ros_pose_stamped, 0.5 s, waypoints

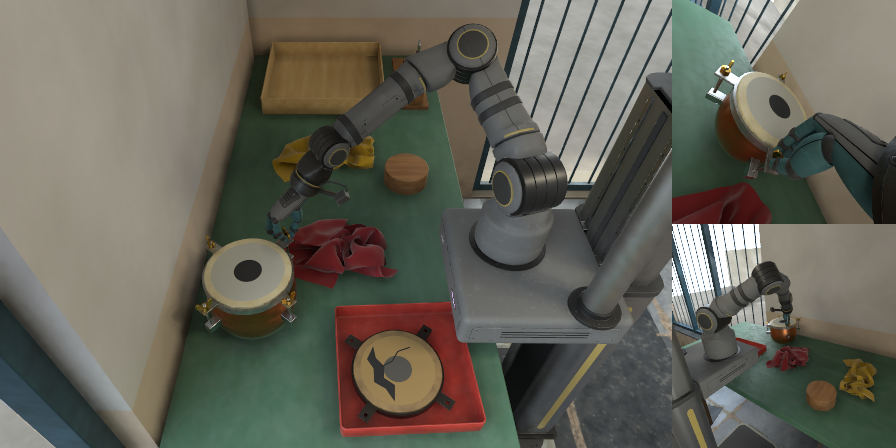R 506 -32 165, 0 -1 -100, 89 45 0, 4, tips 12 31 105, 17 46 105, 3 50 105. Base. Camera 392 672 945, 1 -69 -73, -100 -1 0
pose: {position: {x: 0.5063, y: -0.0321, z: 0.1647}, orientation: {x: 0.525, y: 0.851, z: -0.002, w: 0.002}}
gripper: {position: 0.0045}
thumb: {thumb_x: 0.0119, thumb_y: 0.0306, thumb_z: 0.1046}
index: {index_x: 0.0172, index_y: 0.0456, index_z: 0.1047}
middle: {middle_x: 0.0034, middle_y: 0.0497, middle_z: 0.1053}
base: {forward: 0.0000, left: 0.0000, turn_left: 0.000}

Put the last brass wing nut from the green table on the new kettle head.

pose: {position: {x: 0.5037, y: -0.0353, z: 0.1646}, orientation: {x: 0.528, y: 0.849, z: 0.001, w: -0.002}}
gripper: {position: 0.0000}
thumb: {thumb_x: 0.0113, thumb_y: 0.0410, thumb_z: 0.1014}
index: {index_x: 0.0171, index_y: 0.0420, index_z: 0.1026}
middle: {middle_x: 0.0035, middle_y: 0.0422, middle_z: 0.1016}
base: {forward: 0.0000, left: -0.0003, turn_left: 0.000}
